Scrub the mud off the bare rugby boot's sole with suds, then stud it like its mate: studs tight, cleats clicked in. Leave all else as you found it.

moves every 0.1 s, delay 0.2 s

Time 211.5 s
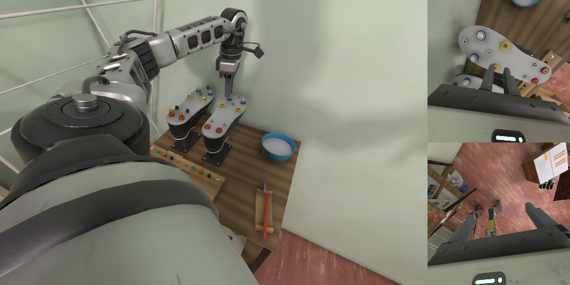C544 R606571216500600500552500415110e581486155 L513581385500600501470501405020e453536350 E558544

L491503448499504500500
L491506448499505500500
L492510448499505500500
L492514449498504500500
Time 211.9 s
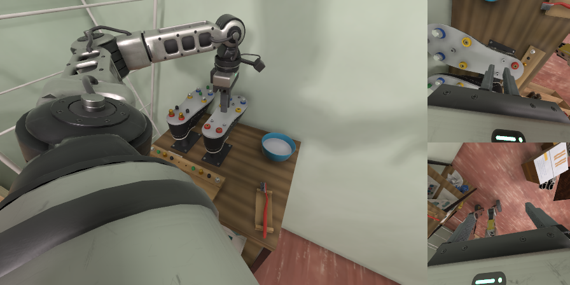C544 R606571216500600500552500415110e581486155 L509582366500600501464501407020e440533345 E558544

L492520452498504500500
L493526456499504500500
L494534462499504500500
L495541469499504500500
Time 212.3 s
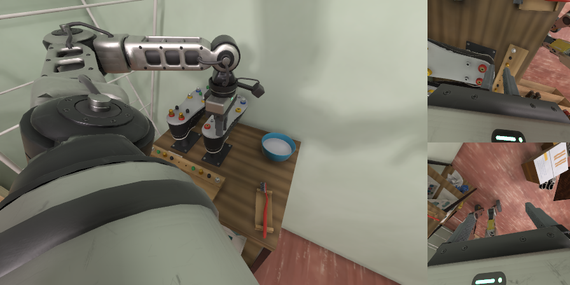C544 R606571216500600500552500415110e581486155 L505591345500600501459501409020e433531342 E558544

L496547480500504500500
L498550489500505500500
L499547495500504500500
L500540498500503500500
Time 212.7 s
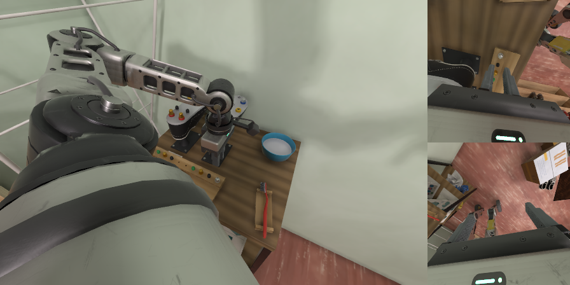C544 R606571216500600500552500415110e581486155 L503613335500600500452500412020e435533343 E558544

L500525500500502500500
L500509501
L500501500
hold
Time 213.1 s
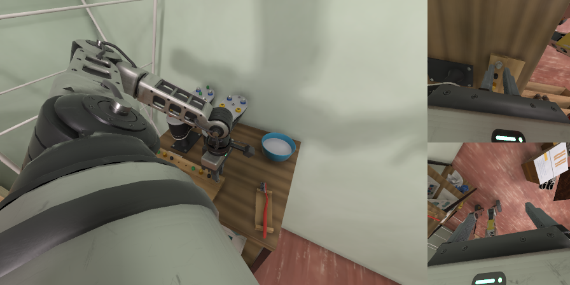C544 R606571216500600500552500415110e581486155 L503622334500600500450500413020e439537344 E558544

hold
hold
hold
L500508500
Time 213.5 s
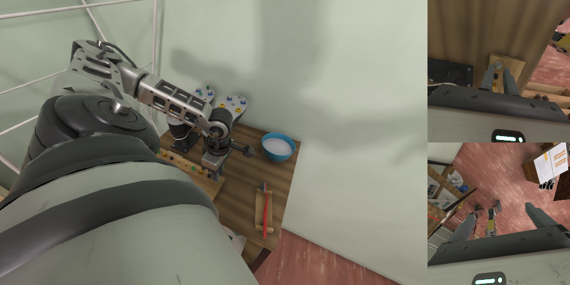C544 R606571216500600500552500415110e581486155 L503622334500600500450500413020e439537344 E558544

L500515500
L500514500
L500509500
hold
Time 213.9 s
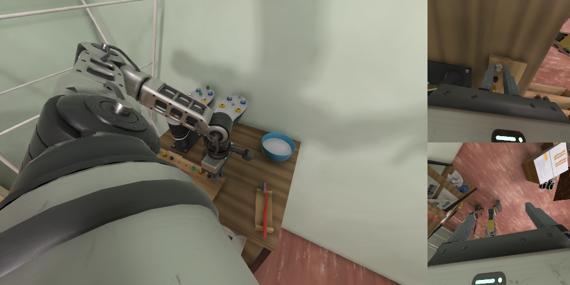C544 R606571216500600500552500415110e581486155 L503627334500600500450500413020e440539345 E558544

L500501500
L501500500500500499480
hold
hold
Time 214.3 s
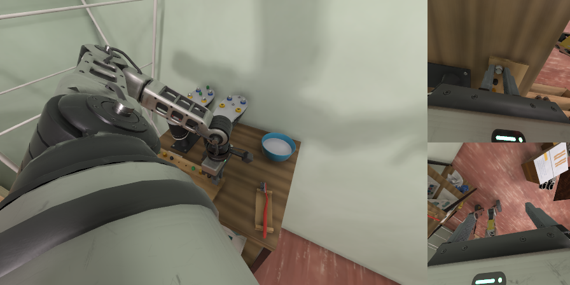C544 R606571216500600500552500415110e581486155 L503628335500600500450500413015e440539345 E558544

L499500500
hold
hold
hold
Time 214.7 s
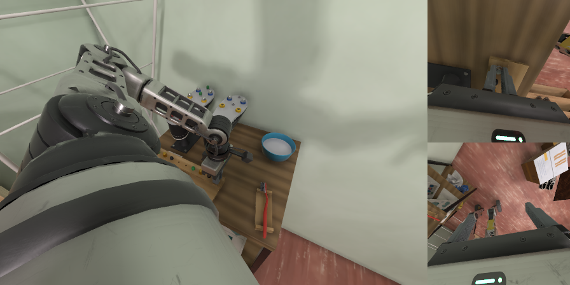C544 R606571216500600500552500415110e581486155 L503628335501600500450501413012e440539345 E558544

L500494500
L500487500
L501473501
L502460503
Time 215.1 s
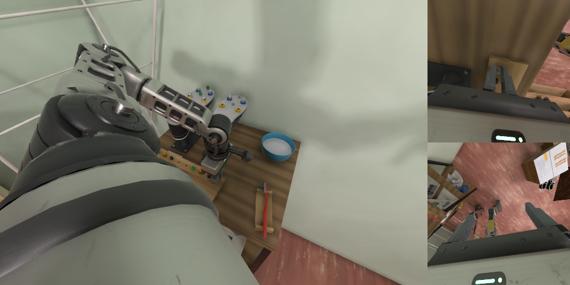C544 R606571216500600500552500415110e581486155 L503625334500600500450501413012e439538345 E558544

L502453506500499501500
L503451510499497501500
L506452517499492500500
L509455523500486500500
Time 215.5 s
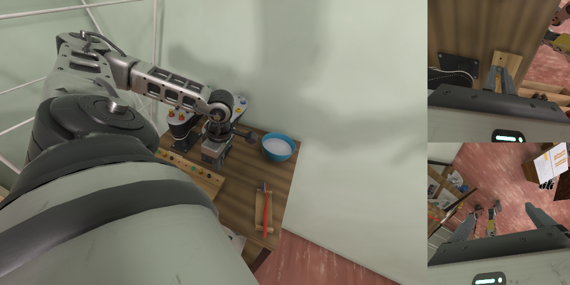C544 R606571216500600500552500415110e581486155 L504606337500600500452500412012e435532342 E558544

L512461531500484500500
L514468537500484500500
L516477543500483500500
L517485546500483500500
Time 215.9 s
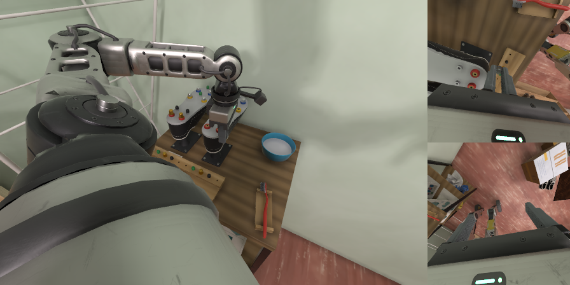C544 R606571216500600500552500415110e581486155 L510587352500600500476500403012e437532344 E558544

L518492548501483500500
L518497549501484500500
L518500550501484500500
L517501548501484500500e534506509
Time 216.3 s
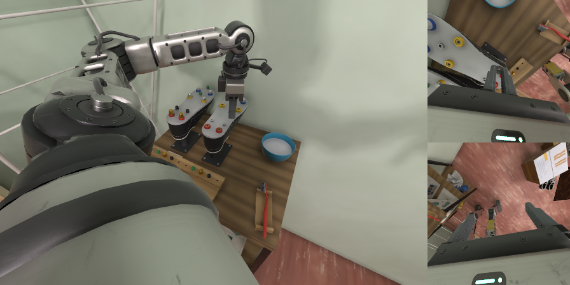C544 R606571216500600500552500415110e581486155 L518584373500600499501499400012e449538349 E558544

L515503541501486500500
L511505531501490500500
L506505517501495501500
hold
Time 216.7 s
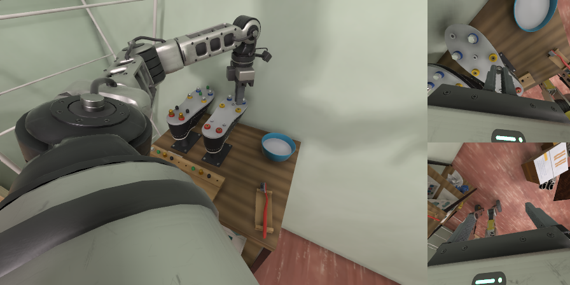C544 R606572216500600500552500415110e581486155 L524585389500600499519499402012e462540351 E558544

L499501501501500500500
hold
hold
hold
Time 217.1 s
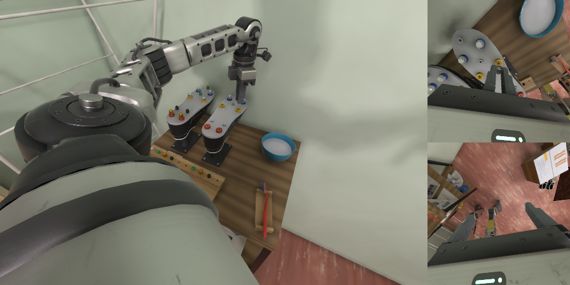C544 R606571216500600500552500415110e581486155 L524586390500600500520500402012e464540352 E558544

hold
L500506500
L500512500
L500514500
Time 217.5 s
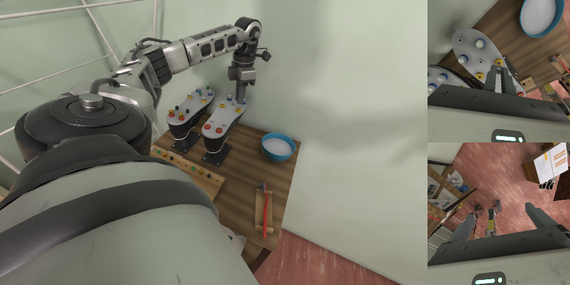C544 R606571216500600500552500415110e581486155 L524586390500600500520500402012e463541351 E558544

L500512500
L500508500
L500505500
L500503500
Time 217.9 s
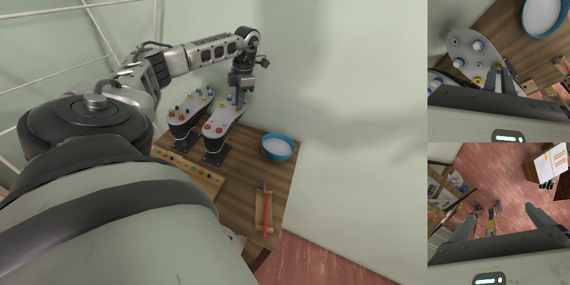C544 R606571216500600500552500415110e581486155 L524592390500600500520500402012e463542351 E558544

L500502500
L500501500
hold
hold
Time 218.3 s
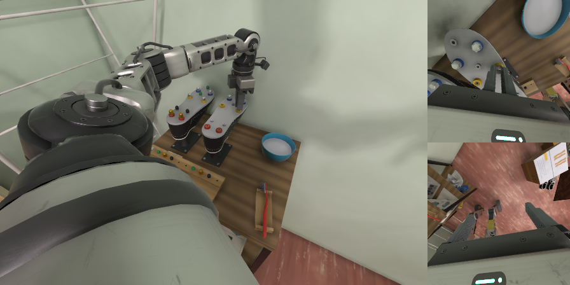C544 R606571216500600500552500415110e581486155 L524592390500600500520500402012e463542351 E558544

L500501500500523500500
L500501500500546500500
L500501500500554500500
L500501500500555500500
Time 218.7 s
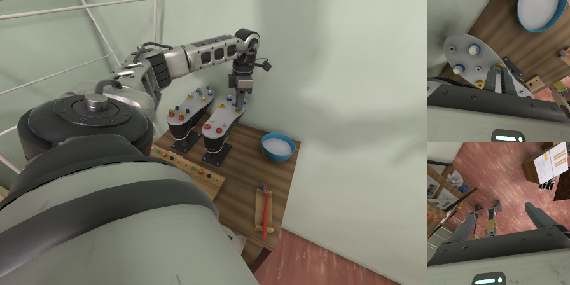C544 R606572216500600500552500415110e581486155 L524592390500600500476500403012e463542351 E558544

L500501500500555500500
L500501500500555500500
L500501500500556500500
L500501500500556500500
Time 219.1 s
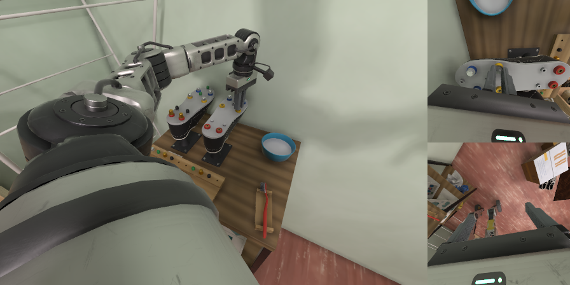C544 R606572216500600500552500415110e581486155 L524592390500600500412500453012e463542351 E558544

L500501500500555500500
L500501500500555500500
L500501500500555500500
L500501500500555500500
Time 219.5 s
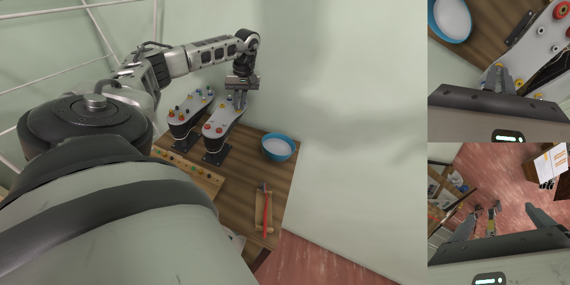C544 R606572216500600500552500415110e581486155 L524592390500600500406500535012e463542351 E558544

L500501500500555500500
L500501500500555500500
L500501500500555500500
L500501500500555500500e498495500
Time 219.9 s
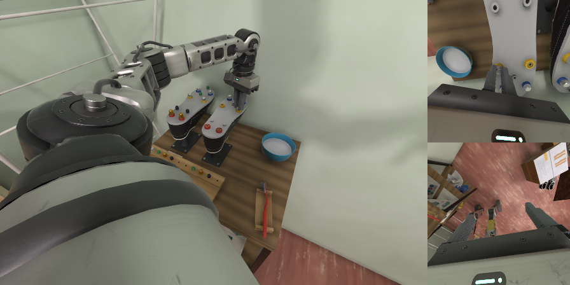C544 R606572216500600500552500415110e581486155 L524592390500600500463500593012e463542351 E558544

L500501500500555500500
L500501500500556500500
L500501500500556500500
L500501500500555500500
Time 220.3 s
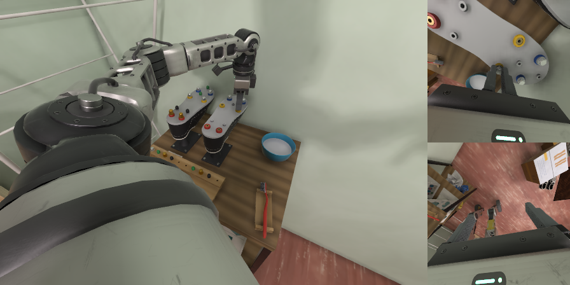C544 R606571216500600500552500415110e581486155 L524592390500600500544500590012e463540351 E558544

L500501500500555500500
L500501500500555500500
L500501500500555500500
L500501500500555500500
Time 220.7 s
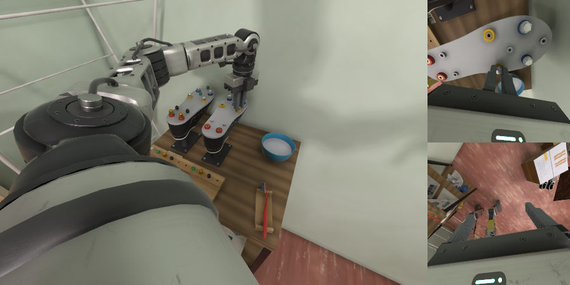C544 R606571216500600500552500415110e581486155 L524592390500600500596500527012e463540351 E558544

L500501500500555500500
L500501500500553500500
L500501500500542500500
L500501500500529500510
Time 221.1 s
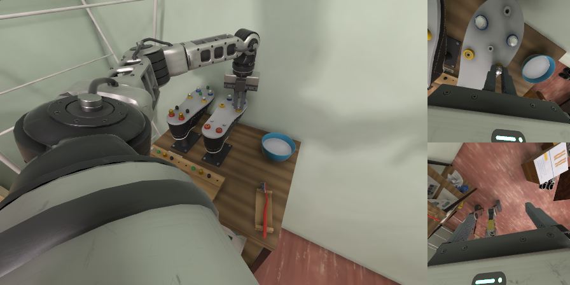C544 R606571216500600500552500415110e581486155 L524592390500600500587500450012e463540351 E558544

L500501500500515500508
hold
hold
hold
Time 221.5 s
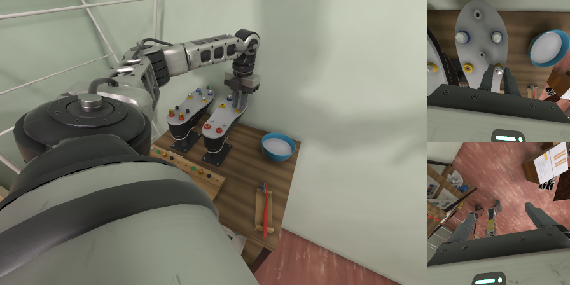C544 R606571216500600500552500415110e581486155 L524593390500600500575500434020e463540351 E558544

hold
L500499500500478500500
L500500500500455500500
L500500500500447500500
